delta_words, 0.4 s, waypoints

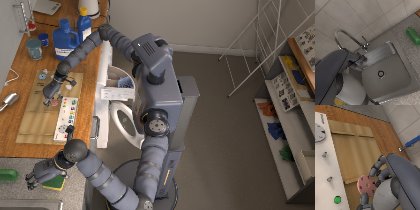R -413 1364 1115, 0 100 0, -67 0 -74, 24, tips 17 20 107, 17 73 108, 7 44 65, -10 42 58, -22 41 53. L -253 1029 496, 0 100 0, 99 0 17, 96, tips 15 12 123, 21 -106 124, 4 -106 125, -13 -107 122, -28 -104 102. Base. Camera 1431, 10 76 65, 99 -13 0

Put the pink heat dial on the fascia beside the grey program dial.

R right 48 down 3 near 69 cw 1 close 15t500504499i501495499m500500501r500500500l500500500 L down 1 B500500500
